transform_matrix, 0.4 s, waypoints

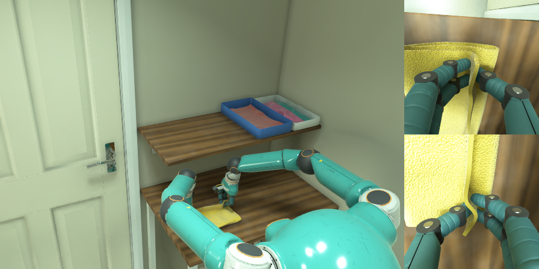R 633 -121 45, 23 0 -97, 97 0 23, 0, tips 0 -5 146, 12 7 147, -12 6 147. L 639 90 46, 23 -4 -97, 97 0 23, 0, tips 0 8 147, 12 -9 148, -12 -5 147. Base. Camera -461 654 1069, 77 -45 -46, -49 -87 4
right matrix: -0.001 0.973 0.230 0.633 1.000 0.001 -0.001 -0.121 -0.001 0.230 -0.973 0.045; gripper: 0.000; thumb: 0.000 -0.005 0.146; index: 0.012 0.007 0.147; middle: -0.012 0.006 0.147
left matrix: 0.011 0.973 0.229 0.639 0.999 -0.002 -0.037 0.090 -0.035 0.229 -0.973 0.046; gripper: 0.000; thumb: 0.000 0.008 0.147; index: 0.012 -0.009 0.148; middle: -0.012 -0.005 0.147
base: 0.000 0.000 0.000

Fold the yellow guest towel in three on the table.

right matrix: -0.001 0.973 0.231 0.641 1.000 0.001 -0.001 -0.121 -0.001 0.231 -0.973 0.037; thumb: 0.000 0.026 0.125; index: 0.012 -0.019 0.133; middle: -0.012 -0.019 0.133
left matrix: 0.010 0.973 0.230 0.649 0.999 -0.001 -0.037 0.090 -0.036 0.230 -0.972 0.038; thumb: 0.000 -0.025 0.125; index: 0.012 0.019 0.132; middle: -0.012 0.021 0.132
